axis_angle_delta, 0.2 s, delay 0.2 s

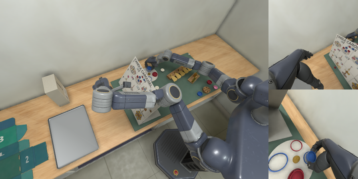R 697 -227 51, 0 0 -100, 99 11 0, 36, tips 15 22 124, 24 73 125, 6 73 125, -10 42 56, -22 41 51. L 601 290 388, 2 -23 -97, -93 35 -10, 96, tips 15 12 123, 21 -106 124, 4 -106 125, -13 -107 122, -28 -104 102. Base. Camera 297 474 981, 32 -40 -86, -74 -67 4

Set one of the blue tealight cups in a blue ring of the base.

right position: 0.0 0.0 -1.2; gripper: 2.1; thumb: 0.1 1.1 -0.2; index: 0.0 -0.6 -0.1; middle: 0.0 -0.5 -0.1; ring: 0.0 -0.1 0.1; little: 0.0 0.0 0.0
left position: 0.0 0.0 0.0
base: 0.0 0.0 0.0
